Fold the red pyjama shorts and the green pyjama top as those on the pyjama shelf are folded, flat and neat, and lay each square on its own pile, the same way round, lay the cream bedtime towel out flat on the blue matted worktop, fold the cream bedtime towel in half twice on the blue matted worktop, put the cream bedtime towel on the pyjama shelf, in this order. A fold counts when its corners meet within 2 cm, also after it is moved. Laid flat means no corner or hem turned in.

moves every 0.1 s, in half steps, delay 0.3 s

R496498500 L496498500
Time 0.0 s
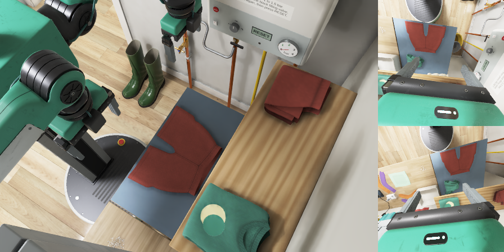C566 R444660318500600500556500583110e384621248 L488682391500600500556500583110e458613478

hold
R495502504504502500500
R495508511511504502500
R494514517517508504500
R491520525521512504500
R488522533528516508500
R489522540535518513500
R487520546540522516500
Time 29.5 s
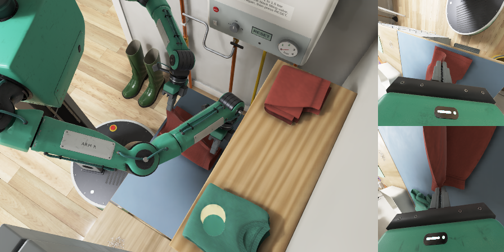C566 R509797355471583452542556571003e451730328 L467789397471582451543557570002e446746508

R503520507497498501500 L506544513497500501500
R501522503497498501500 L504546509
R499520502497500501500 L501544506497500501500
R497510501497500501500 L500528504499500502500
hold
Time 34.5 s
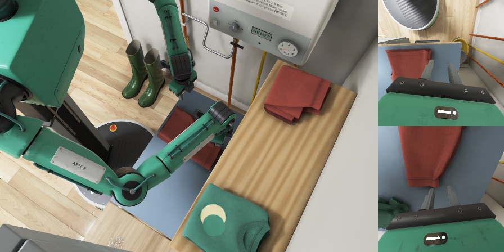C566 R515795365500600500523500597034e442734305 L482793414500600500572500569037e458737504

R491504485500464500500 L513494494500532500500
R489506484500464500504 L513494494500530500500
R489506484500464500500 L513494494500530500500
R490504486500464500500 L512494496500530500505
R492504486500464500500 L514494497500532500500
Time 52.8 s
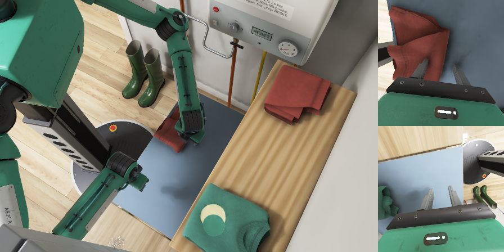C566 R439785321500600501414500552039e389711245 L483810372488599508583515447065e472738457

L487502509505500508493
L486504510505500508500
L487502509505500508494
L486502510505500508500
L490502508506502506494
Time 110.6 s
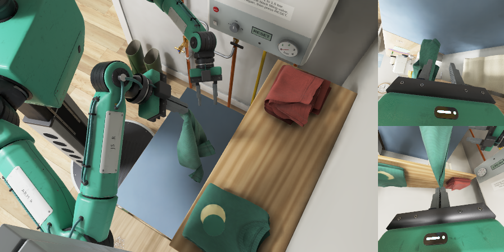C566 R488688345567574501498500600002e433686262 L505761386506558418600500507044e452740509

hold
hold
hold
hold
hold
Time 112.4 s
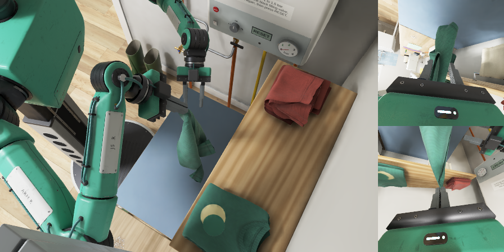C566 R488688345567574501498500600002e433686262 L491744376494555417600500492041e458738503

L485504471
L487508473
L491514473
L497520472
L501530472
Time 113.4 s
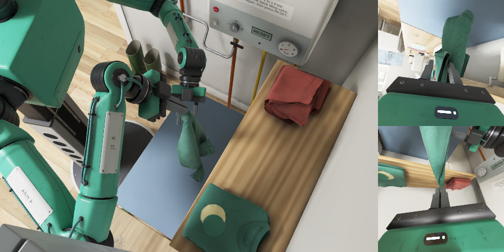C566 R488688345567574501498500600002e433686262 L486750360488554417599501486038e460743490

hold
hold
L497502493
L498504489500500500497
L496504488
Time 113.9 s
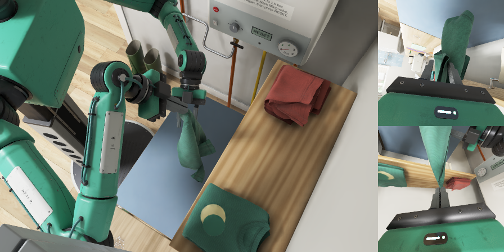C566 R488688345567574501498500600002e433686262 L486751359489555417599500486038e460744489

L495502492
hold
hold
L497498501500500500489
hold
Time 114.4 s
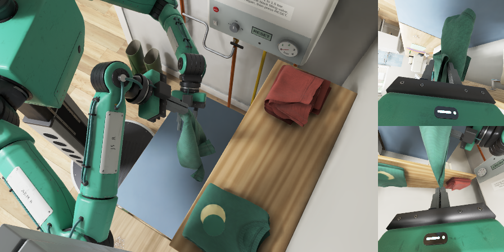C566 R488688345567574501498500600002e433686262 L485752357488555417599500486035e461744487

L499498502500500500488
hold
hold
L497498501
hold
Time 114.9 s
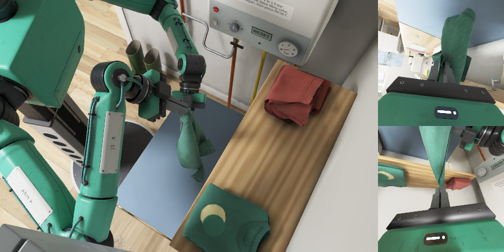C566 R488688345567574501498500600002e433686262 L485752357488555417599500486012e461744487

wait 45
L497498501498500499494
L497498501498500499494
L498498503500500500494
L498498503500500500495
hold
hold
hold
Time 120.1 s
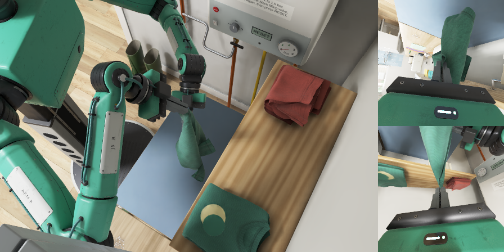C566 R488688345567574501498500600002e433686262 L485752357489554417599500486003e460745487

hold
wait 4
R496500491500502500500 L503488518506496494500
R496500481500504500500 L510478537512492489500
R493498477500506500500 L511470545516488486500
R492498476498506499500 L510468544517488485500
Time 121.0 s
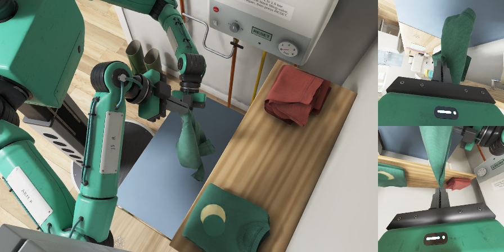C566 R488688345567574501498500600002e433686262 L485752357489555417599500486002e460745487

R492500476498506499500 L509466541517488485500
R492502476500506500500 L510464540516490486500
R492502476500506500500 L511462538516490486500
R492504476500506500500 L511460535515490484500
R492512476501508503500 L509458534516488482500
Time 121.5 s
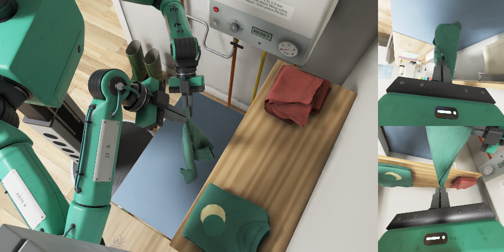C566 R487688338567574498504500600002e429687259 L488744368505567426599488496002e464738494

R490522475500508507500 L510456533518488479500
R489536476499510509500 L511452531519490477500
R489548476500510507500 L509450530519490474500
R489562476502510508500 L511446528519490474500
R487572475502508508500e463528484 L509442527521490475500
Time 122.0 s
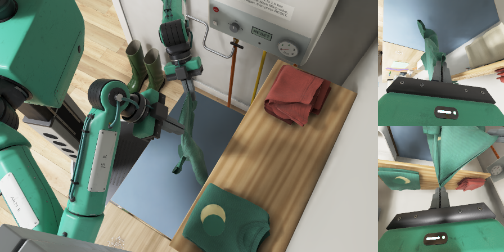C566 R486694330564577493512500599002e423689255 L492732378526575440595470503002e471727496

R486578474500510507500e461528482 L510440525519490477500
R485578476500508507500 L509442523517490477500
R490550486501506506500 L505462515511494486500
hold
R499500502
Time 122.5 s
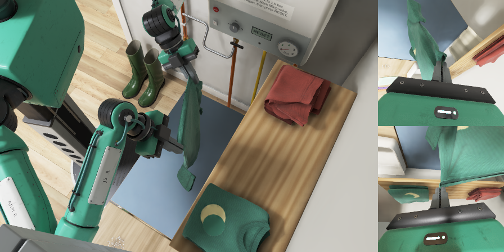C566 R483711324558581489519500598002e415695251 L495718384546577455587451504002e478717493

hold
hold
hold
hold
hold
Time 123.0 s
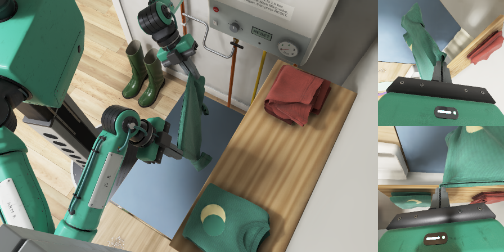C566 R483715323556582489521499598002e412698250 L495716386549576458585447504002e480714491

hold
hold
hold
hold
hold
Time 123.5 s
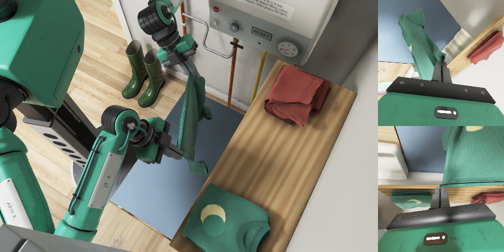C566 R483715323556582489521499598002e412698250 L495716385549576458585447504002e480714491

hold
hold
hold
hold
hold
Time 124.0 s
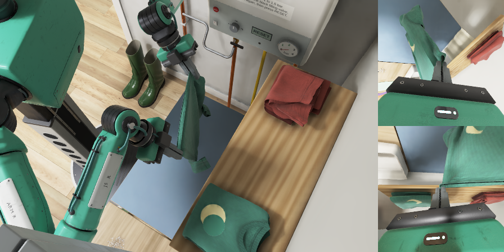C566 R483715323556582489521499598002e412698250 L495716385549576458585447504002e480714491

hold
hold
hold
hold
hold
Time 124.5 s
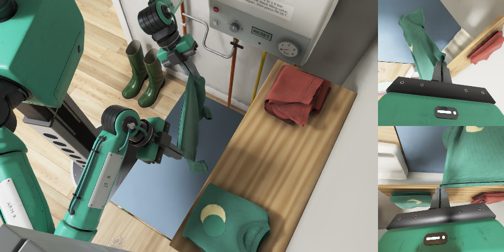C566 R483715323556582489521499598002e412698250 L495716385549576458585447504002e480714491

hold
hold
hold
hold
hold
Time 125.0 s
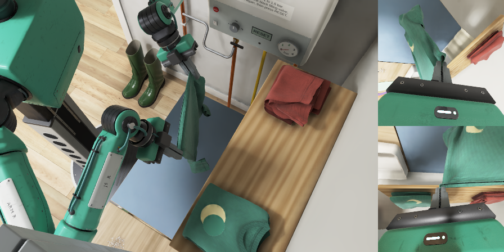C566 R483715323556582489521499598002e412698250 L495716385549576458585447504002e480714491

hold
hold
hold
hold
hold
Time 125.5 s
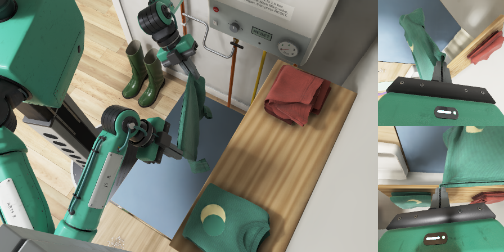C566 R483715323556582489521499598002e412698250 L495716385549576458585447504002e480714491

hold
hold
hold
hold
hold
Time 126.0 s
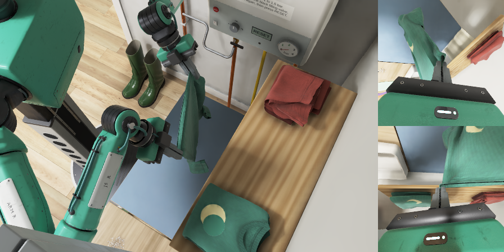C566 R483715323556582489521499598002e412698250 L495716385549576458585447504002e480714491

hold
hold
hold
hold
hold
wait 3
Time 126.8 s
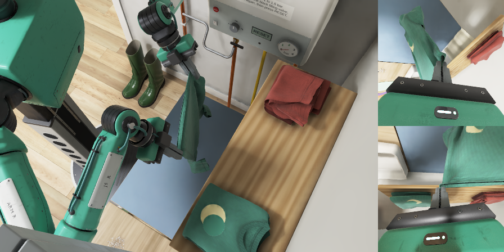C566 R483715323556582489521499598002e412698250 L495716385549576458585447504002e480714491

hold
hold
hold
hold
hold
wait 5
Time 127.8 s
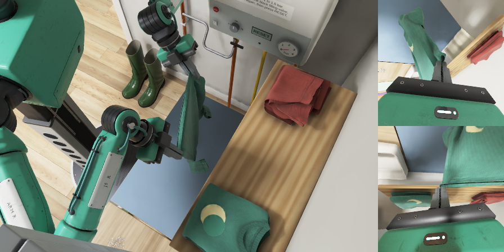C566 R483715323556582489521499598002e412698250 L495716385549576458585447504002e480714491

hold
R523494517498496499500 L493494522499490502500
R545490533498494499500 L486488541497478505500
R557488544498492499500 L485488550496472507500
R557488544498492499500 L487488551496472507500
R553488543498492499500 L485490545497472508500e502480520
R552490545499492497500 L483488541496472510500e504464527
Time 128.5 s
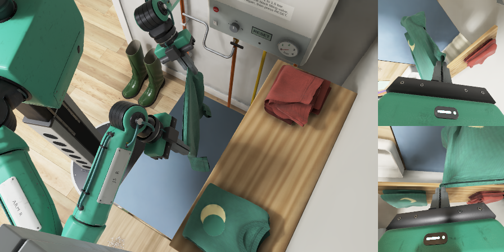C566 R489714327557582490518499598002e417698253 L494714390552577462585449513002e479714493

R549490546499492497500 L482488539496474510500e504458527
R548492547499494497500 L484492537497474508500e504458524
R544494550499494497500 L486494534497472508500e506460520
R542494553498492499500 L485494531495472508500e503462521
R540496556498494499500 L484496528491476511500e496466528
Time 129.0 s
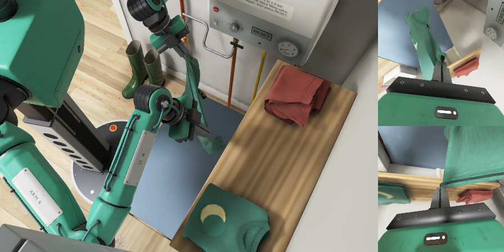C566 R504712339558581494511500599002e431699263 L490712402553580473583457536002e480707498

R537496557499496497500 L484498525487480513500e489472536
R536498559499496497500 L485498524486482515500e485488535
R536498559499496497500 L483498523485482516500e482502531
R536498556499496497500 L484498521485482516500
R536498556499496497500e532496546 L486498517484480514500
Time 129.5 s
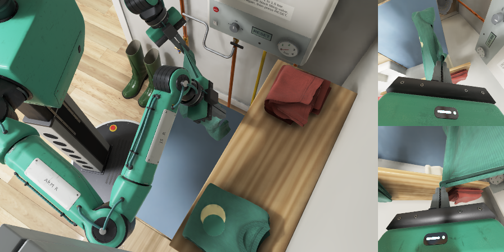C566 R515712353559581497506500600002e443698275 L487712409550584478576469557002e480698505

R537496557499496497500e533490552 L488496516484480514500
R536498556499496497500e530492553 L485498516484482514500
R534498558499496497500e527496550 L486498515484482514500
R536498559500496496500e527496555 L487498513484482514500
R536498559502496497500e526496557 L486498510486480515500
